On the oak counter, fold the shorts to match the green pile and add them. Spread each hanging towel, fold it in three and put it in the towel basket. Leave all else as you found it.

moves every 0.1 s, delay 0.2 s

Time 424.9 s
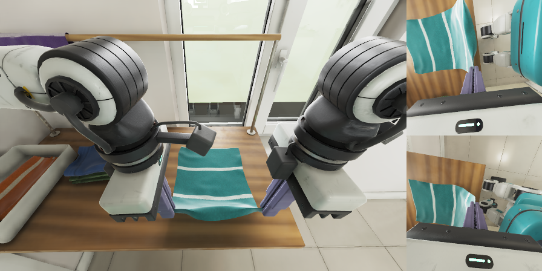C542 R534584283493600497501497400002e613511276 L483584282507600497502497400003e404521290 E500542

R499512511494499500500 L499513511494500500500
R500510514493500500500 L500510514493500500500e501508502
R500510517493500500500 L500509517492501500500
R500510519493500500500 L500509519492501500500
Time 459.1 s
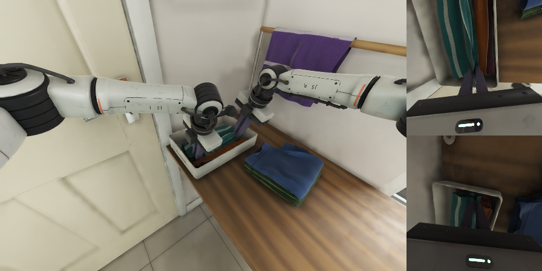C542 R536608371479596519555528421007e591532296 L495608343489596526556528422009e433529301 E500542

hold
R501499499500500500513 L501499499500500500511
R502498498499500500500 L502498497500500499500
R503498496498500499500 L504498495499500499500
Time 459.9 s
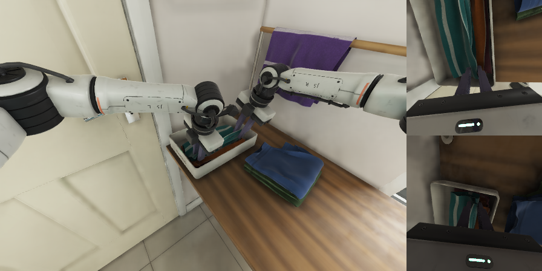C542 R537607369481597517555525420023e591531295 L497607340491597523557524421023e433529300 E500542

R504494494495500496500 L504494494495501497500
R503493495496500497500 L504493495496500497500
R503491496 L503491496497500498500
R502489497499500500503 L501489496499500500503
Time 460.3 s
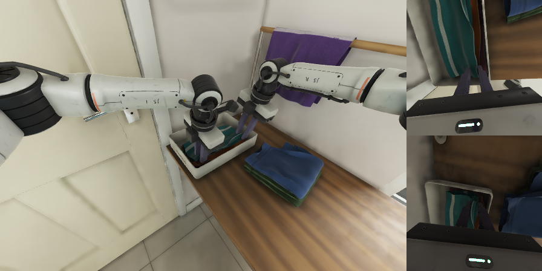C542 R540604365486599509556515419023e589529296 L500604337496599516557515419023e432529300 E500542

R502487497 L502487497501500501500
R502486498501500501500 L502486498502500501500
R501487498502500501500 L501487499
R500491499 L501491499501500501500
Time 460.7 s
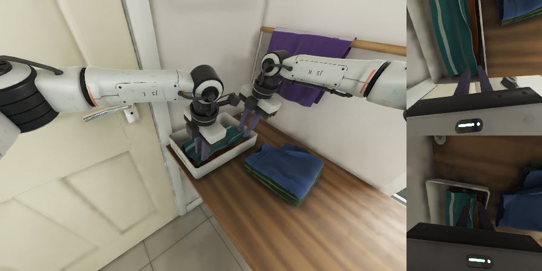C542 R541598364486599509556516419023e591526295 L500598336496599517557516420023e432526300 E500542

R500495500 L501495499
R500498500 L500498500
hold
hold
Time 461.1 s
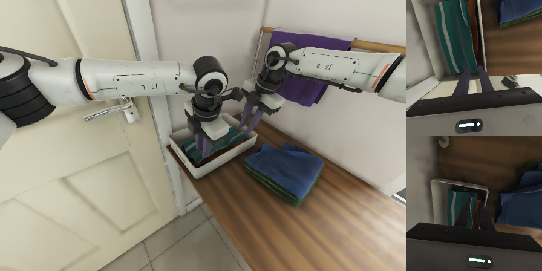C542 R541596364486598510556517419026e592525294 L501596335495598518557517420026e433525300 E500542

L500500500
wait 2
R502498498502499500500 L500498499
R505495496504497499503 L501495497501500501503
R510491493506496498500 L502491494502500502500
R513488490507495497500 L502488492502500502505
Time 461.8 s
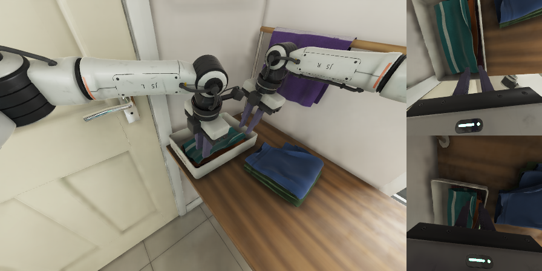C542 R542595363486598512557518420026e595524293 L501595335495598518557517420026e433524300 E500542

R515486488509493496500 L502485491503500502500e503485497
R517485486510492495500 L502484490503500502506
R518484486511492494500 L502483489503499502500
R518483487511492494503 L500484490502500502500
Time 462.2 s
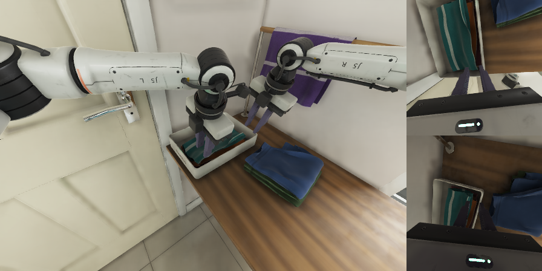C542 R547590359489597524566525429029e606520285 L501589332492597522556523421032e434519298 E500542

R517485488510492495500e522492477 L499486492502500502500
R515487490510492495500 L497488493
R514488492510492495500 L495489495501500501503
R514490494510493495500 L493491496501501501500
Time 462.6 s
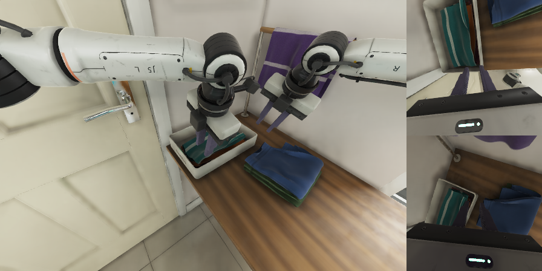C542 R555583353493592539576530442032e616516275 L501583327489596526556527422032e434514297 E500542

R516490496510493495500 L493491495501502501500
R518490498511492494500 L492491494501502500500
R519489499512491494500 L490492493501503500500
R519489499513490494500 L489492493501504501500
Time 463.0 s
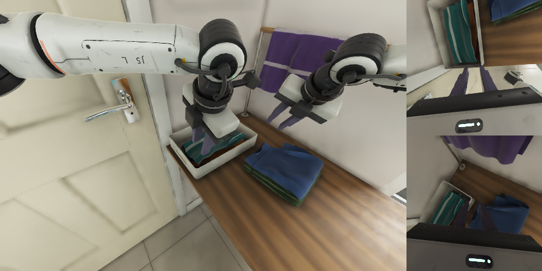C542 R562578351495585553585532457032e624518265 L498578325489595528554529421035e431512296 E500542

R520489500513490494500 L488492493501504501500
R521489501513490494500 L488492492501504501503
R520490502514490493500 L488492492501504501500
R520490502514491493503 L488492493500505501500
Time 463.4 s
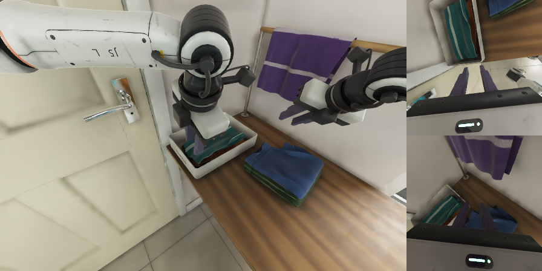C542 R571573351492573568592531478032e632525252 L493575322490595530549531419035e424510294 E500542

R520490502513491494500 L488493493500505501500
R520490503513491494500 L488494493501505501500
R519491503512491494500 L489494493501505501500
R517492503511492495500 L489495494500504500500
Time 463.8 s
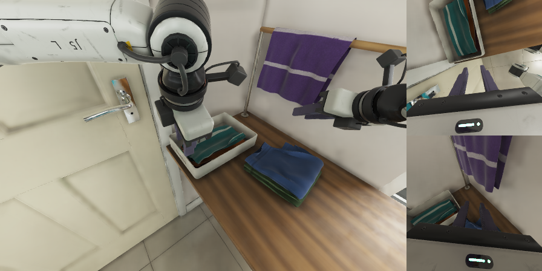C542 R580568352488558581597524498032e638533239 L488571318491594532543533416038e418508291 E500542

R515492503511493496500 L490496494500504500500
R514493502509494496500 L491496495500503501500
R512495502507495496500 L493496496500503501500
R509496502506495497500 L495497496500503500500
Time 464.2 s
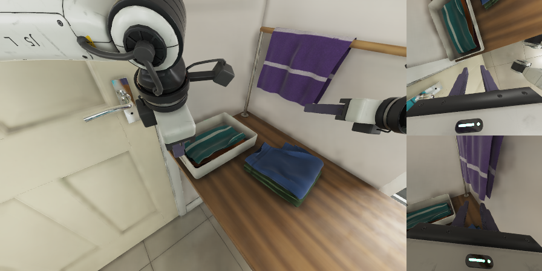C542 R587564353481545588598515513035e639539229 L483569316493594534537534413038e413508289 E500542

R506497501505497498500 L496498497
R504498500503498499500 L497499499500501500500
R502499500501499500500
L500500500
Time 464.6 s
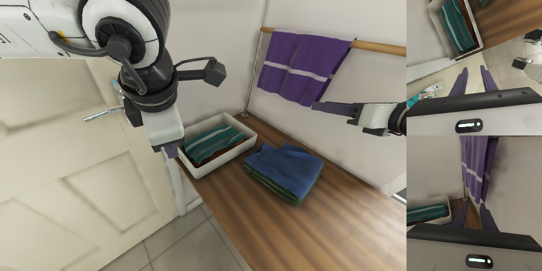C542 R590563353478538590597510520035e639540225 L481568314494594534534534412038e410508288 E500542

hold
hold
R499502503
R499504507
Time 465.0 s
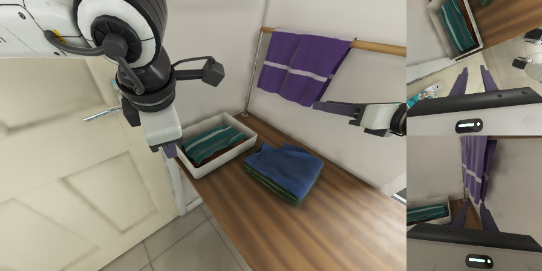C542 R591562354477537590597510521035e639541225 L481568314494594534533534412038e410508288 E500542

R499506510
R498506513
R498506514
R499506513
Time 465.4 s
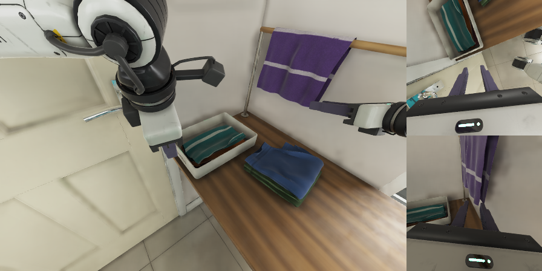C542 R590565358477537590597510521035e639539230 L481568314494594534533534412038e410508288 E500542

R498505510
R498504509
R498503508
R498503508
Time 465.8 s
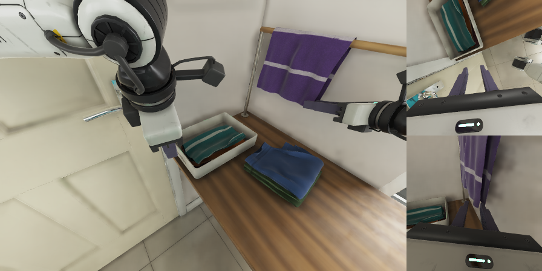C542 R589567363477537590597510521035e638537235 L481568314494594534533534412038e410508288 E500542

R498503507
R499502507
R499502505
R499501503e498495504
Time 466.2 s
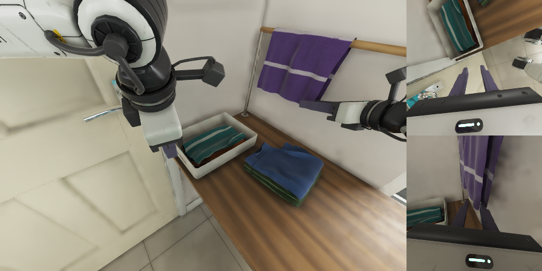C542 R589568366477537590597510521035e638536239 L481568314494594534533534412038e410508288 E500542

hold
hold
hold
hold
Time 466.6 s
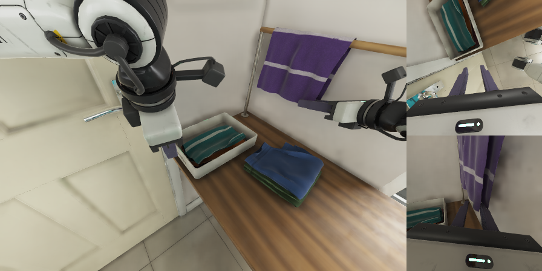C542 R588569367477537590597510521035e638535240 L481568314494594534533534412038e410508288 E500542

R500500500500500500496
hold
R500500499500500500492
hold
R500499499500500500487
R500499499
R500499498500500500495
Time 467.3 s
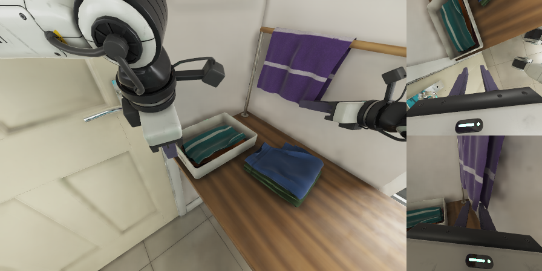C542 R588569367477538590597510521022e638535239 L481568314494594534533534412038e410508288 E500542

hold
hold
R499500499500500500495
hold
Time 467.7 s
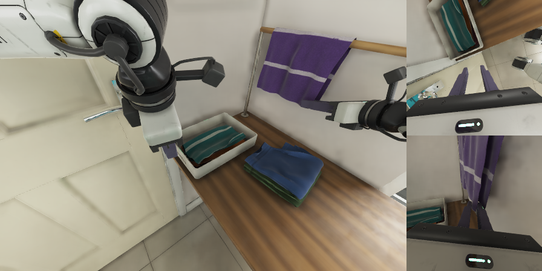C542 R588568366477538590597510521012e638535239 L481568314494594534533534412038e410508288 E500542

R500500499
hold
hold
R500500500500500500494
R500500500500500500494
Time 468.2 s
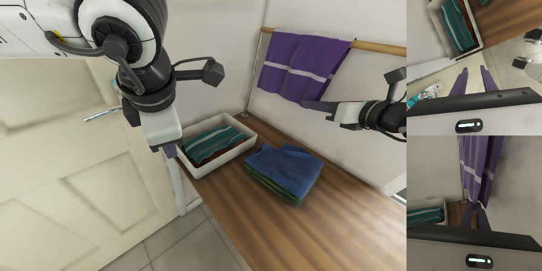C542 R588568366477538590597510521012e638535239 L481568314494594534533534412038e410508288 E500542

R500500500500500500495
hold
hold
hold
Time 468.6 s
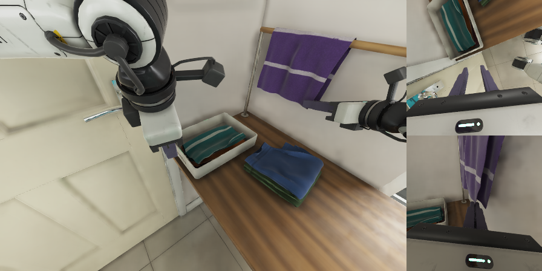C542 R588568366477538590597510521002e638535239 L481568314494594534533534412038e410508288 E500542

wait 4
R499499499500500501500
R499498499500501503500
R498496497499502505500
R497495496498502507500
R496493495499502509500
R495491494499503511500
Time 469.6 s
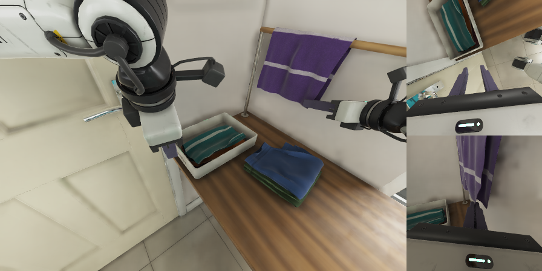C542 R587567364477537590597517518002e638535238 L481568314494594534533534412038e410508288 E500542

R495490493498504513500
R494489492497504514500
R493488492497504515500
R493487492497504515500
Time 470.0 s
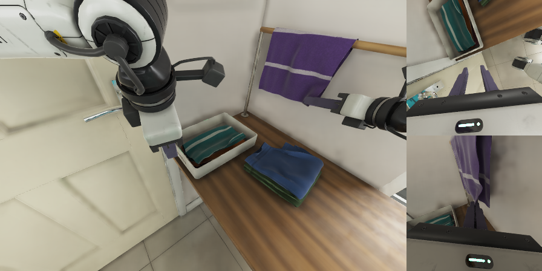C542 R585562361475535590592539511002e638536235 L481568314494594534533534412038e410508288 E500542

R493486491498504515500
R493486491498505516500
R492486492497505516500
R492485493497504515500
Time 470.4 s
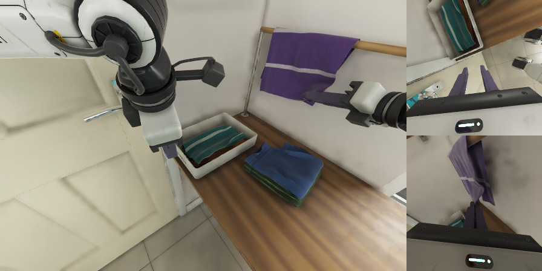C542 R581556357473532591580560503002e639537232 L481568314494594534533534412038e410508288 E500542

R493485493497504514500
R493485493497504514500
R493483493497503513500
R492482494497503513500
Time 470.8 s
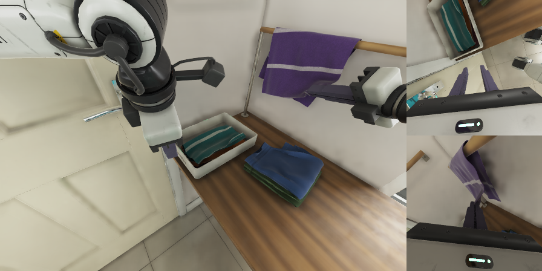C542 R579550354472531591567574495002e639537231 L481568314494594534533534412038e410508288 E500542

R492480494496503514500
R493477494496503515500
R493474495496503515500
R492473495495502515500
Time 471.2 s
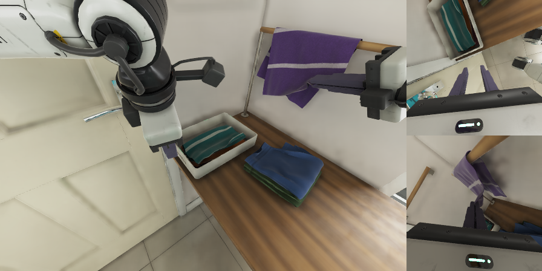C542 R575540351470530591549586488002e639536231 L481568314494594534533534412038e410508288 E500542

R492471494495502516500
R492470494495503517500
R492469494495502517500
R492469494495502516500
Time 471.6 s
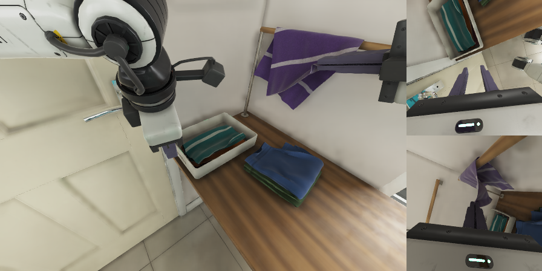C542 R572528349466529589526594479002e639534233 L481568314494594534533534412038e410508288 E500542

R492469493494502516500
R491469493494502516500e498487505
R491470493495502516500
R491470493495502515500
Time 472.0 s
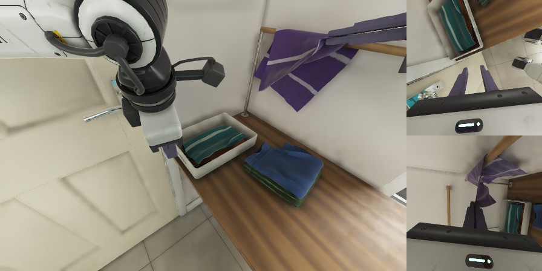C542 R568514346462529588501595469002e638529236 L481568314494594534533534412038e410508288 E500542

R491473493494501514500
R490473493494501514500
R490474492494501513500
R490474491494502512500
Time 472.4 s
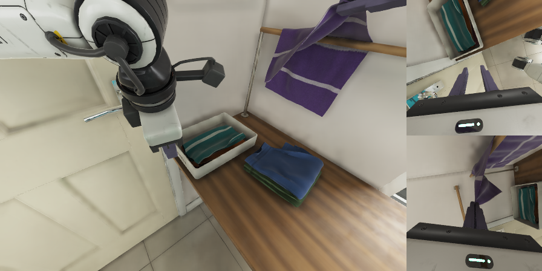C542 R564501342457527586479590461002e636524239 L481568314494594534533534412038e410508288 E500542

R489473490494502513500
R489472490493501513500e494483505
R489472490493501513500e493481504
R488472489493502513500
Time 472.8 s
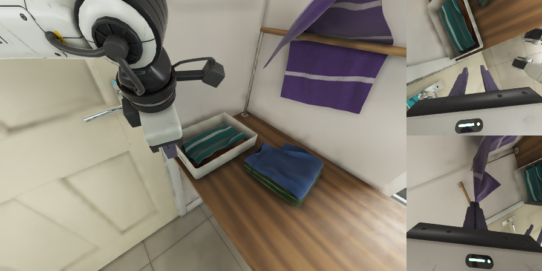C542 R559489338454528584461579453002e634517242 L481568314494594534533534412038e410508288 E500542

R488472488493502513500
R488473488493501513500
R487476488493501512500
R487478488493501512500
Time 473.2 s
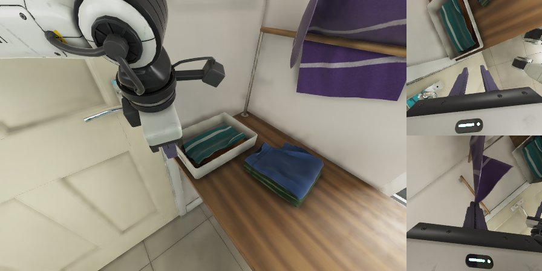C542 R554477333450528582446564446002e631510244 L481568314494594534533534412038e410508288 E500542

R488481488494500511500
R488485489495500510500
R489490489495500509500
R488493488495500507500
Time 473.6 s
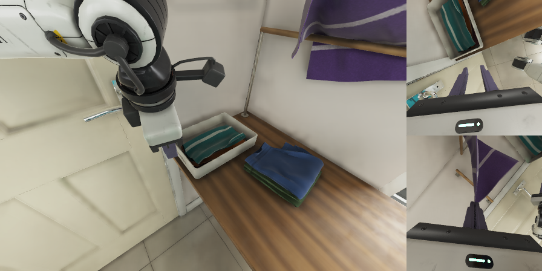C542 R548468327446527580435546440002e628504245 L481568314494594534533534412038e410508288 E500542

R489496488495499506500
R489499487496499506500
R488500486496498506500
R488500484495498506500e500497494
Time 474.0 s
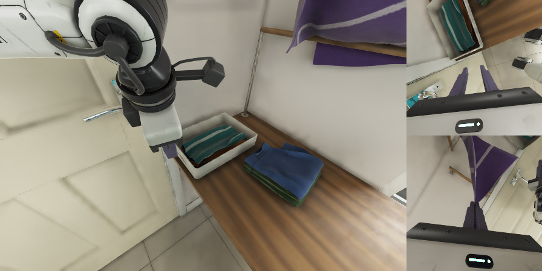C542 R543467322443528578432537437002e627503245 L481568314494594534533534412038e410508288 E500542

R488500483495498506500
R489500483496499505500
R490500484496499505500
R490500484496498505500e500502504
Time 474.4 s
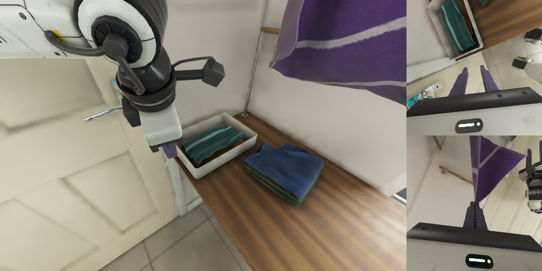C542 R538466315439527574430526433002e627502243 L481568314494594534533534412038e410508288 E500542

R491500485496498504500e500502505
R492500487496499504500
R492500487497499503500
R494500489498499502500
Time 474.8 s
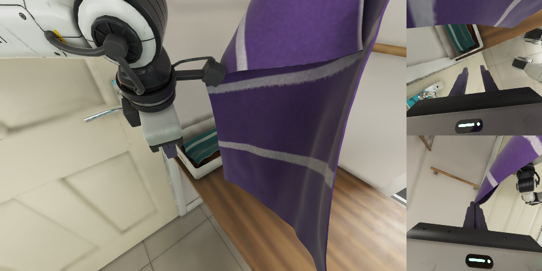C542 R534467307435528571430516430002e627502244 L481568314494594534533534412038e410508288 E500542

R496500493
R498500496499499501500
hold
R500500500
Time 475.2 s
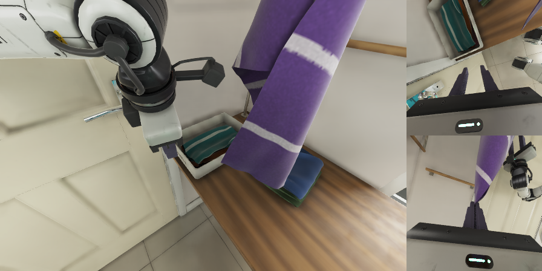C542 R532467304434528570431514429002e627502243 L481568314494594534533534412038e410508288 E500542

hold
hold
hold
hold
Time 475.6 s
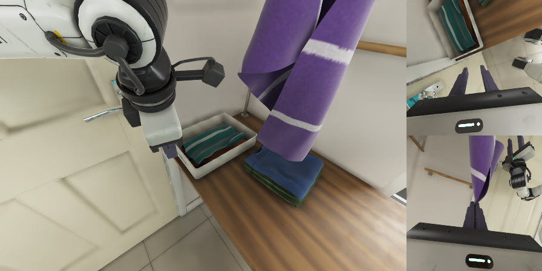C542 R532467304434528570431514429002e627502243 L481568314494594534533534412038e410508288 E500542

hold
hold
hold
hold
